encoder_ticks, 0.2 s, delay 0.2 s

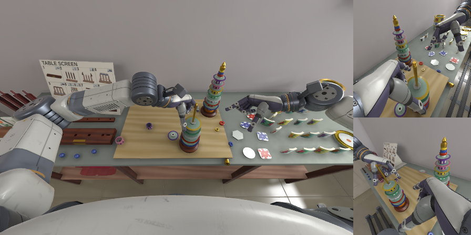R joints 22 86 -26 118 133 -51 0, 405 -237 241, -36 66 -66, 88 47 -1, 70, tips 15 -12 123, 16 101 125, 6 43 74, -10 40 66, -21 39 60. L joints 73 34 -73 125 65 -63 68, 412 -57 226, -28 -40 -87, -85 53 2, 70, tips 15 11 123, 15 -104 124, 6 -43 74, -10 -40 66, -21 -39 60. Torso joints 674. Base. Head 0 52. Camera 125 0 599, 62 0 -79, 0 -100 0
2298,3025,1754,3389,3564,1466,2051,70,15,-12,123,16,101,125,6,43,74,-10,40,66,-21,39,60,2882,2433,1220,3467,2792,1334,2826,70,15,11,123,15,-104,124,6,-43,74,-10,-40,66,-21,-39,60,674,0,0,2048,2050,2640

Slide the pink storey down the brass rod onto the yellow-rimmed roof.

2298,3026,1754,3390,3564,1467,2052,70,15,-13,123,16,105,123,6,44,74,-10,40,66,-22,39,60,2869,2562,1260,3485,2860,1357,2755,42,15,-7,124,15,-82,125,6,-43,74,-10,-41,66,-21,-39,60,674,0,0,2048,2050,2640
